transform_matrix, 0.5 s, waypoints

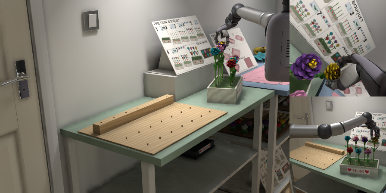R 349 -725 1018, -3 -13 -99, 88 -47 3, 44, tips 13 8 104, 20 66 105, 6 65 105, -8 35 49. Base. Camera 123 1290 1311, 30 -91 -27, -95 -30 -5
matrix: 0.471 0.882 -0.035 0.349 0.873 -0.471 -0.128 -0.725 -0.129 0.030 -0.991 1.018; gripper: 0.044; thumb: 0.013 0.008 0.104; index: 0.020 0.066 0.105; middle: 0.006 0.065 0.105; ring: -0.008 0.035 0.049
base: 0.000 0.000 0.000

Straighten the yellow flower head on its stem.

matrix: 0.470 0.882 -0.036 0.344 0.873 -0.471 -0.128 -0.721 -0.130 0.029 -0.991 1.018; gripper: 0.029; thumb: 0.013 0.012 0.104; index: 0.019 0.063 0.105; middle: 0.005 0.063 0.105; ring: -0.008 0.035 0.052
